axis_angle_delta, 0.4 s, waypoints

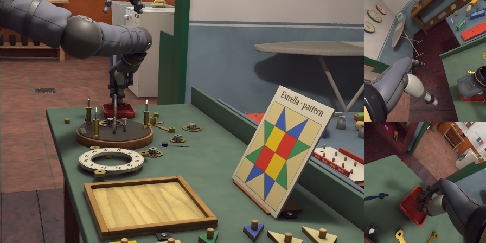R 575 -108 851, 0 2 -100, 9 100 2, 10, tips 15 34 124, 24 58 126, 6 59 125, -11 43 56, -22 42 51. L 631 -25 1109, 0 0 -100, -100 0 0, 96, tips 15 12 123, 21 -106 124, 4 -106 125, -13 -107 122, -28 -104 102. Base. Camera -136 -1465 1230, 55 79 -28, 83 -56 5

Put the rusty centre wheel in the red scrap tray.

right position: -0.1 -0.1 -1.1; rotation: 0.48 -0.55 -0.68 0.1; gripper: 0.0; thumb: 0.3 1.4 -0.5; index: -0.2 -0.8 -0.3; middle: -0.1 -0.7 -0.4; ring: 0.0 0.0 0.0; little: 0.0 0.0 0.0
left position: 0.0 0.0 0.0
base: 0.0 0.0 0.0
